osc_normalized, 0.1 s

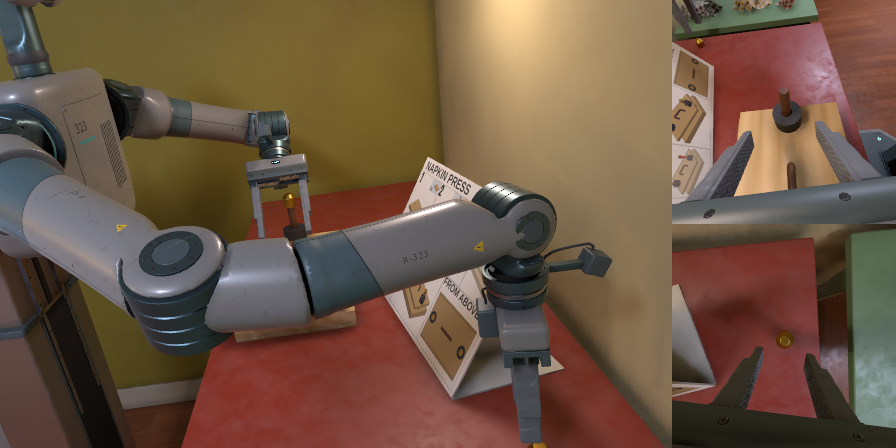R 745 -457 87, 6 0 -100, -23 -97 -2, 55. L 432 37 174, 3 -70 -71, -100 -5 1, 84. Base. Camera 557 -965 565, -2 93 -36, 99 -3 -14

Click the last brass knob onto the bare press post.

[0.008, 0.000, -0.008, 0.001, 0.020, -0.002, 0.13, 0.000, 0.000, 0.000, 0.000, 0.000, 0.000, -0.31, 0.000, 0.000, 0.000]
